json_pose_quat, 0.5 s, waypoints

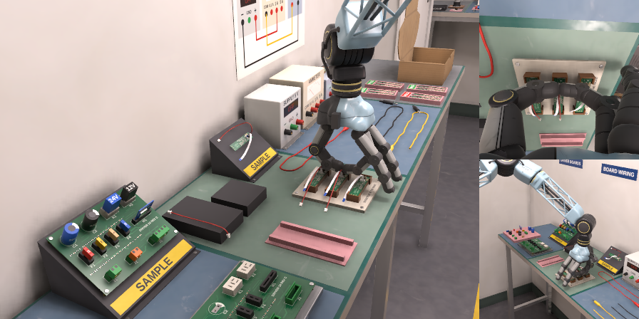R 772 -233 26, -3 5 -100, -100 -1 3, 0, tips 0 -11 154, 30 107 170, 0 8 157, -30 106 170. Camera 477 637 507, 49 -75 -44, -85 -52 -5
{"arm": {"position": [0.772, -0.233, 0.026], "rotation": [0.009, -0.710, 0.703, 0.029], "gripper": 0.000, "thumb": [0.000, -0.011, 0.154], "index": [0.030, 0.107, 0.170], "middle": [0.000, 0.008, 0.157], "ring": [-0.030, 0.106, 0.170]}}

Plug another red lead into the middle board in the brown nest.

{"arm": {"position": [0.771, -0.234, 0.030], "rotation": [0.007, -0.710, 0.704, 0.032], "thumb": [0.000, -0.010, 0.156], "index": [0.030, 0.108, 0.169], "middle": [0.000, 0.005, 0.158], "ring": [-0.030, 0.108, 0.169]}}
